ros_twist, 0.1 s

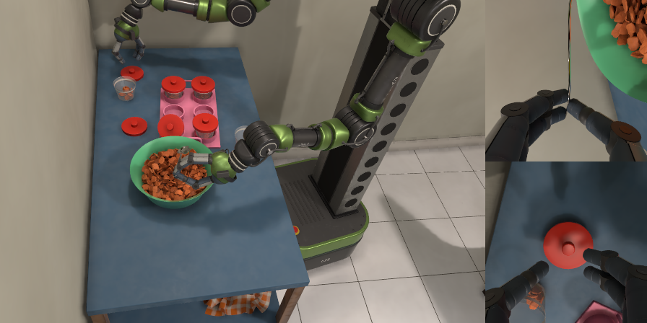R 708 -425 859, 0 0 -100, -94 -34 0, 40, tips 0 -29 145, 12 28 146, -12 28 147. L 698 240 959, 94 -28 -18, -5 41 -91, 0, tips 0 9 144, 12 -4 146, -12 -5 145. Base. Camera 886 944 1839, -31 -59 -75, -93 35 11

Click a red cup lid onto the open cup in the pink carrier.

right_twist: {linear: {x: -0.007, y: 0.006, z: -0.080}, angular: {x: 0.00, y: 0.00, z: 0.00}}
right_gripper: {position: 0.040}
right_thumb: {thumb_x: 0.000, thumb_y: 0.000, thumb_z: 0.000}
right_index: {index_x: 0.000, index_y: 0.000, index_z: 0.000}
right_middle: {middle_x: 0.000, middle_y: 0.000, middle_z: 0.000}
left_twist: {linear: {x: 0.000, y: 0.000, z: 0.000}, angular: {x: 0.00, y: 0.00, z: 0.00}}
left_gripper: {position: 0.000}
left_thumb: {thumb_x: 0.000, thumb_y: 0.000, thumb_z: 0.000}
left_index: {index_x: 0.000, index_y: 0.000, index_z: 0.000}
left_middle: {middle_x: 0.000, middle_y: 0.000, middle_z: 0.000}
cmd_vel: {linear: {x: 0.000, y: 0.000}, angular: {z: 0.00}}
